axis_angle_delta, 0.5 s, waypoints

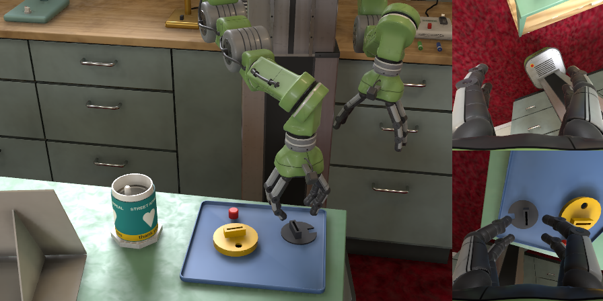R 565 -20 75, -1 -2 -100, 26 -97 1, 49, tips 18 -33 147, 18 32 147, -18 33 147, -18 -32 147. L 358 158 136, 4 -13 -99, -49 -87 10, 126, tips 18 74 147, 18 -74 147, -18 -74 147, -18 74 147. Base. Camera 1657 -122 867, -86 -3 -52, -3 100 -1

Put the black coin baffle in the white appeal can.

right position: 0.0 0.2 -0.6; rotation: 0.84 -0.55 -0.02 0.6; gripper: 5.0; thumb: 0.0 0.0 0.0; index: 0.0 0.1 0.0; middle: 0.0 0.1 0.0; ring: 0.0 -0.1 0.0
left position: 0.0 0.0 0.0
base: 0.0 0.0 0.0
